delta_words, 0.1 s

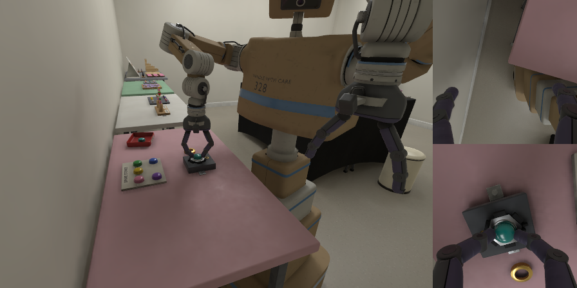R -63 349 693, 0 100 0, -100 0 -2, 23, tips 0 -20 146, 0 19 146. L 242 192 339, 0 100 0, -63 0 78, 126, tips 0 75 146, 0 -74 147. Base. Camera 397, 1 41 91, 100 -1 0

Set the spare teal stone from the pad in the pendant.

R right 0 close 1t500499500i500501500 L right 0 tipaway 0 B500500500
